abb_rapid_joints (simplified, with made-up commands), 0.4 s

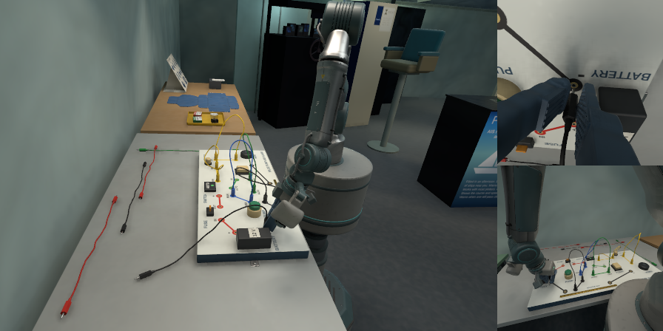R joints -83 31 126 -55 26 128, 171 443 63, 37 7 -93, -11 99 3, 12. Torso joints 192. Base. Camera 105 1207 629, 17 -88 -44, -97 -22 7
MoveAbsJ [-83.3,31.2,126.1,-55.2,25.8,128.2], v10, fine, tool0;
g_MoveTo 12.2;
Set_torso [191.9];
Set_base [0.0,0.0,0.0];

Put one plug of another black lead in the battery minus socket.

MoveAbsJ [-83.2,31.9,126.1,-56.7,25.3,129.7], v20, fine, tool0;
g_MoveTo 8.4;
Set_base [-0.1,0.1,0.0];
